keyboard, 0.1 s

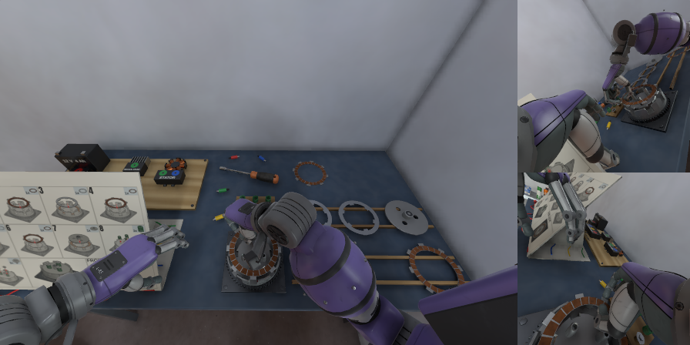R -52 472 221, -10 100 0, -71 -7 70, 6, tips 18 31 107, 19 60 108, 6 45 63, -10 42 56. L -188 423 135, 23 92 32, -54 39 -74, 70, tips 15 -4 125, 21 -89 125, 4 -89 125, -12 -90 122. Base. Camera 539, 0 74 68, 100 0 0

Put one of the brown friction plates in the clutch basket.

R> f6 x6
